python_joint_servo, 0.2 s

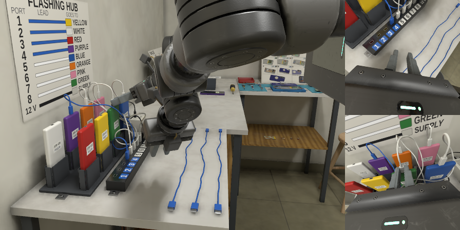R joints 89 16 -106 98 -59 -69 -16, 690 -106 177, 92 -4 -40, -5 -100 0, 11. L joints 90 34 -114 112 -27 -16 -84, 529 72 97, 30 -57 -77, -88 -47 1, 25. Torso joints 691. Base. Camera 416 777 394, 11 -95 -28, -99 -11 0
right.servo_j([1.552, 0.274, -1.855, 1.703, -1.028, -1.206, -0.277])
right.gripper.move(0.011)
left.servo_j([1.579, 0.588, -1.991, 1.962, -0.477, -0.274, -1.464])
left.gripper.move(0.025)
torso.move(0.691)
base.move(0.000, 0.000, 0.000)

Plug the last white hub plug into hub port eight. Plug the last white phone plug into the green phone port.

right.servo_j([1.551, 0.271, -1.878, 1.689, -0.992, -1.177, -0.298])
right.gripper.move(0.000)
left.servo_j([1.579, 0.586, -1.991, 1.952, -0.477, -0.266, -1.465])
